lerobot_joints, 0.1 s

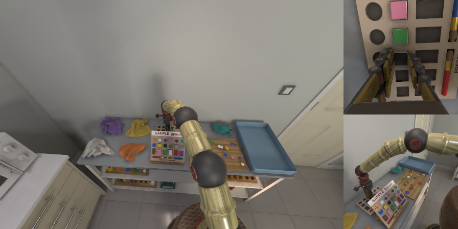R joints -4 53 22 52 0 53 110, 797 47 837, 0 -1 -100, -96 28 0, 25. Torso joints 246. Base. Camera 62 174 1742, 70 -16 -69, -22 -98 0
{"j1.pos": -3.6, "j2.pos": 52.8, "j3.pos": 22.0, "j4.pos": 51.6, "j5.pos": -0.3, "j6.pos": 53.3, "j7.pos": 110.1, "grip.pos": 19, "t1.pos": 246.5, "forward.pos": 0.0, "left.pos": 0.0, "turn_left.pos": 0.0}

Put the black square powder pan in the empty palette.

{"j1.pos": -3.4, "j2.pos": 52.8, "j3.pos": 22.1, "j4.pos": 51.6, "j5.pos": 0.1, "j6.pos": 53.2, "j7.pos": 109.7, "grip.pos": 31, "t1.pos": 246.5, "forward.pos": 0.0, "left.pos": 0.0, "turn_left.pos": 0.0}
